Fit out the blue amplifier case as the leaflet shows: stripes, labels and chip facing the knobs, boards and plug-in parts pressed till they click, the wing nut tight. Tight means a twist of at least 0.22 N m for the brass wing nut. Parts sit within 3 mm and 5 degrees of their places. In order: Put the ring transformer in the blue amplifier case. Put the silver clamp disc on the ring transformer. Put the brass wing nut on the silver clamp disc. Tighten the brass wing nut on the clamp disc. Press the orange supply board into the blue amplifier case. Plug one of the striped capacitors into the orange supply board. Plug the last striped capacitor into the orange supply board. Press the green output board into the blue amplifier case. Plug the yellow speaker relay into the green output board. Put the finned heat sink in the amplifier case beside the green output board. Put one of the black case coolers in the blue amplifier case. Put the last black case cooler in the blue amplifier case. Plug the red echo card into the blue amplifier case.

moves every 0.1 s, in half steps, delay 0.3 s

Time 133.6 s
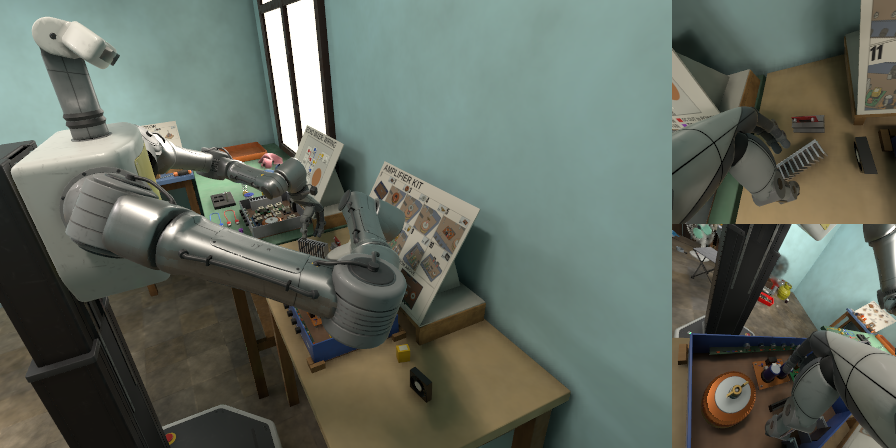C527 R493649446499600501410499543047t511503634i516586636m506547580r489543571e501586357 L465653536484595473450469419050t513483634i526416635m507416635r489456571e381596573

R577498423501570498500t502509500
R574502424501570498500t500504500i501492499
R572508427501570498500t500497500i500500499
R559524438501560498500t500499500i500501500
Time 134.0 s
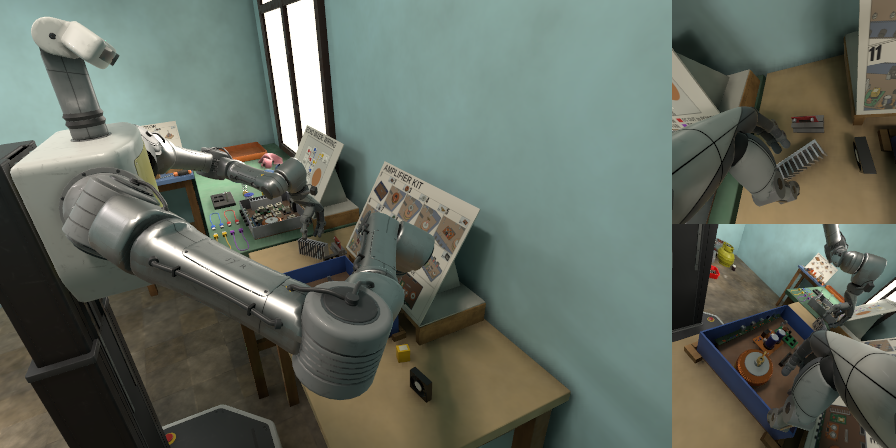C527 R509649429498600501443498582033t513515634i516581636m506547580r489543571e494581334 L465653536484595473450469419050t513483634i526416635m507416635r489456571e381596573

R536546462501534498500t500503500
R515554485t501511499i501491499m500500499r500500499
R503534499t500501500i499500500m501500500r500500501
Rt500501500r500500501
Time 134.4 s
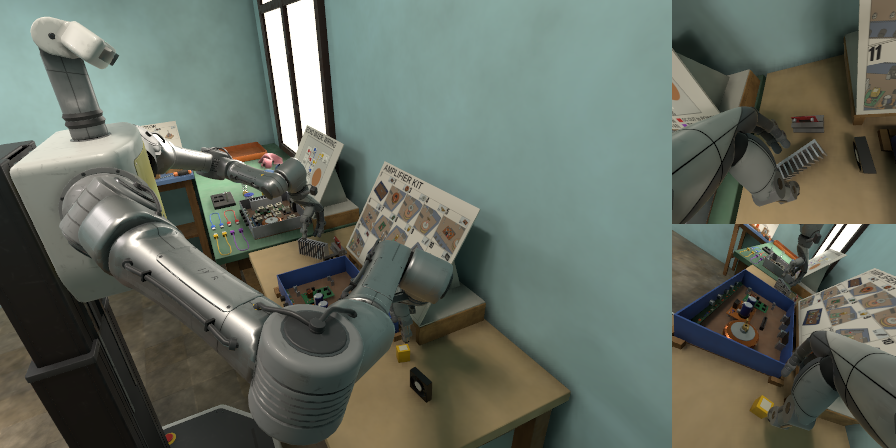C527 R523653415500600502486498599031t513516634i517580635m506547580r489543571e485578319 L465653536484595473450469419050t513483634i526416635m507416635r489456571e382596573

Rt500498500m500500501r500500501
Ri500502500
hold
hold
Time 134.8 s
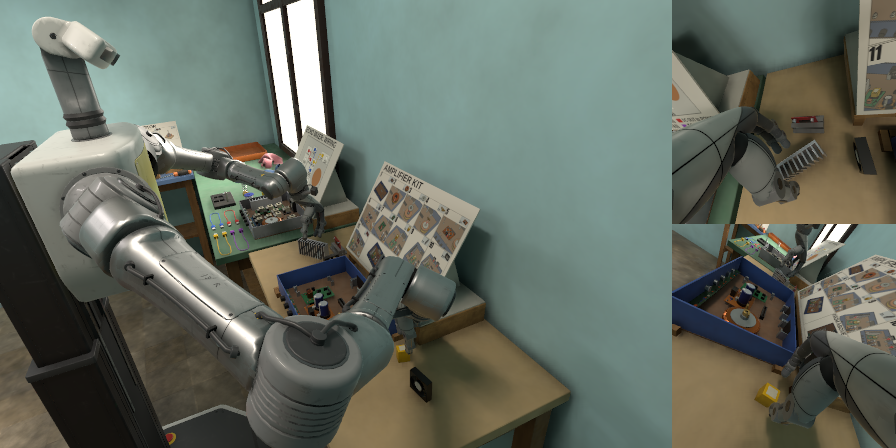C527 R524659414500600502487498599026t514520634i516580635m507547580r489543572e484581319 L465653536484595473450469419050t513483634i526416635m507416635r489456571e382596573

R496500503
hold
hold
hold
R498518499502502501500t500502500i500497500e503506506
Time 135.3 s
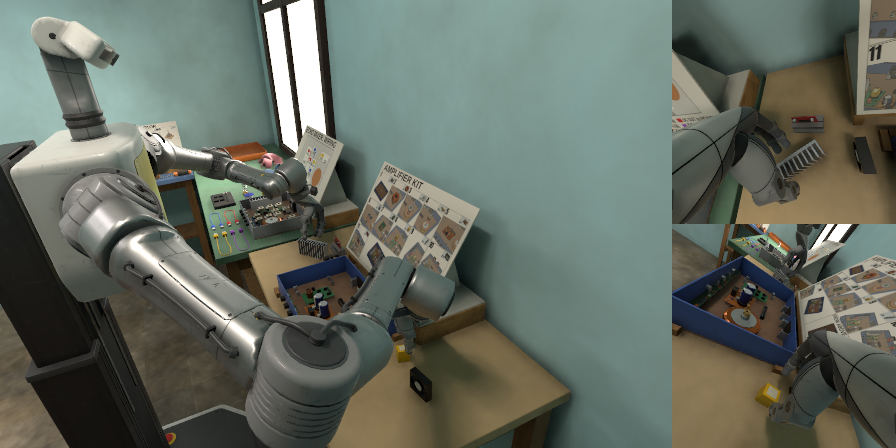C527 R524659414500600502487498599027t514521634i516581635m507547580r489543572e484581319 L465653536484595473450469419050t513483634i526416635m507416635r489456571e382596572

R499536497t501505500i500495500
R499534497500502500500
R498520499i500495500
R497508501t501503500i500495500
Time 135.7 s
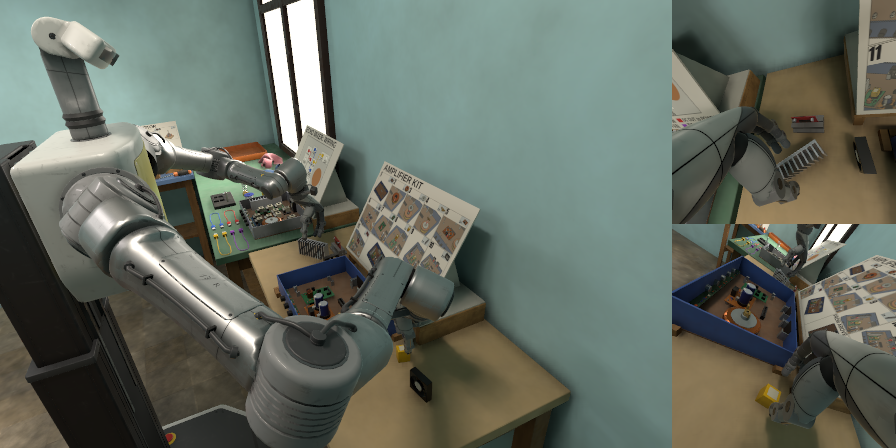C527 R524660414500600503487497599026t514521634i516580635m507547580r489543572e485582319 L465653536484595473450469419050t513483634i526416635m507416635r489456571e382596573

R497502501500500500500i500495500
Rt501503500i500495500
R498498499t501503500i500495500
Rt501503500i500495500
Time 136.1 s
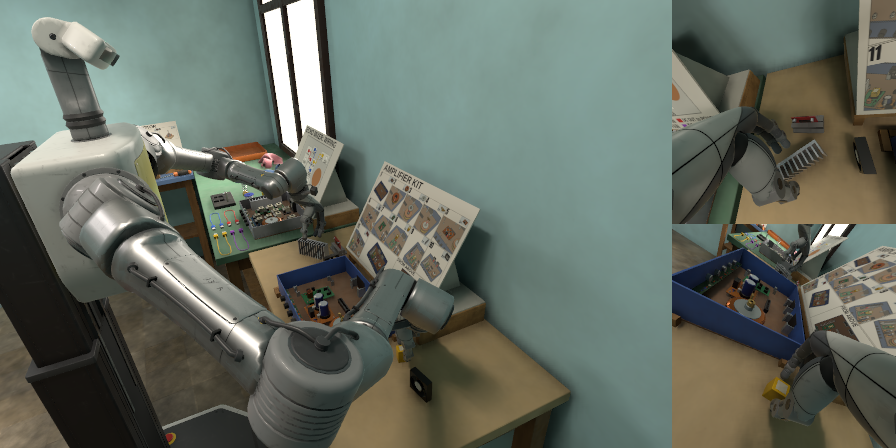C527 R524666414500600503488497599018t514526634i517574635m507547580r489543572e484584320 L465653536484595473450469419050t513483634i526416635m507416635r489456571e382596573

Rt500503501i500495500
Rt500503501i500495500
Rt500504500i500494500
Rt500502499i500498499
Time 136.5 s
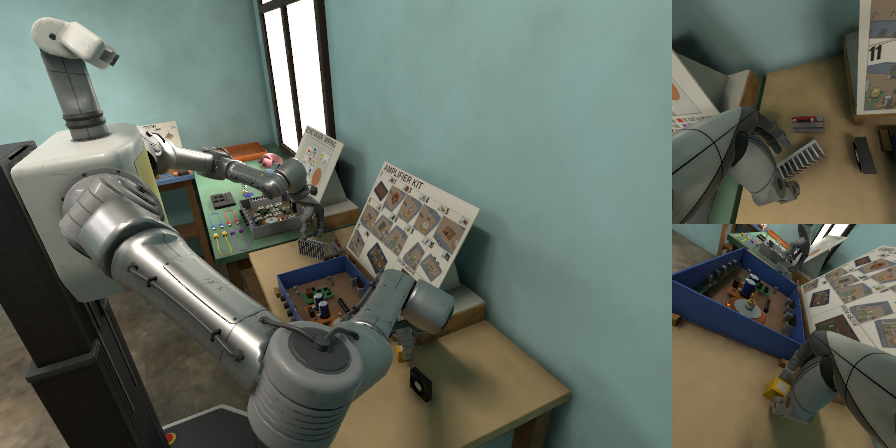C527 R524666414500600503488497599012t515529634i517568636m507547580r489543572e484584320 L465653536484595473450469419050t513483634i526416635m507416635r489456571e382596573

Rt501513496i502488495m500500498r500500498
Rt502525492i504477490m500500496r500500497
R498496499t504532487i506471486r500500497
R497488501t503531488m500500497r500500497
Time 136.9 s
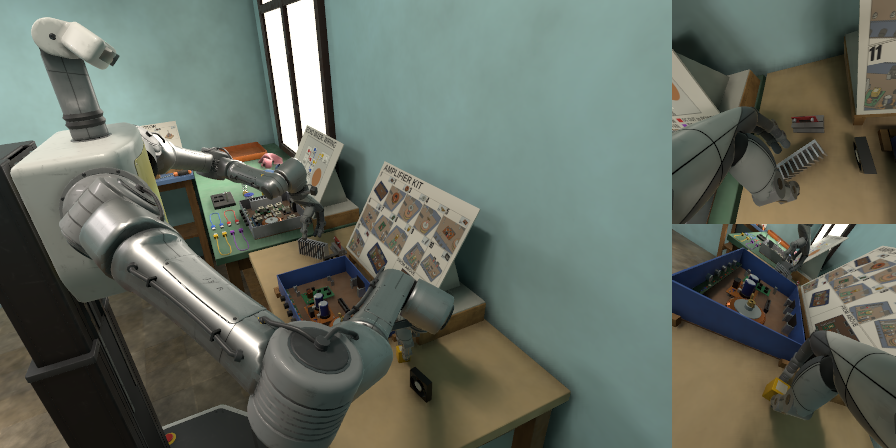C527 R524666414500600503488497599009t515531635i517565636m507547580r489543572e484584320 L465653536484595473450469419050t513483634i526416635m507416635r489456571e382596573

R497476501t503531488m500500497r500500497
R497452501t503530488m500500497r500500497
R497428501t503530488m500500497r500500497
R491416509t503530488m500500497r500501497
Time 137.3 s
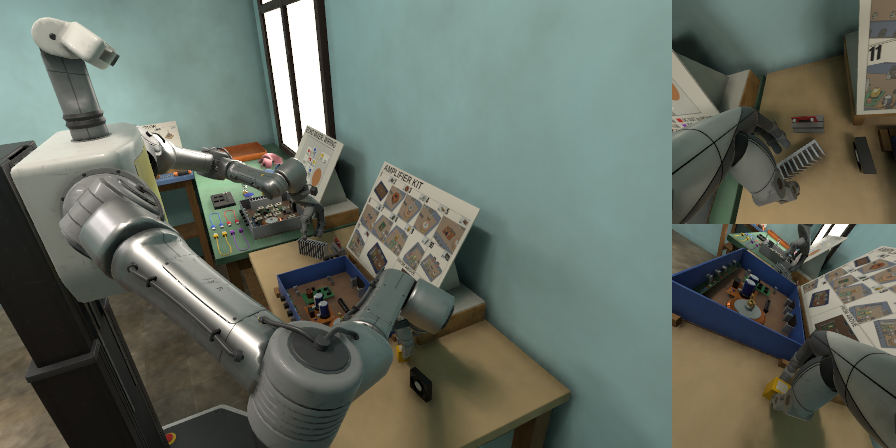C527 R524665414500600503488497599006t516533634i517564635m507547577r489543568e484584320 L465653536484595473450469419050t513483634i526416635m507416635r489456571e382596573

R481420524500498500500t503530488m500500497r500501497
R460446547499494502500t503530488m500500497r500501497
R443472570500490500500t503530488m500500497
R435492581500488500500t503530488m500501497r500501498
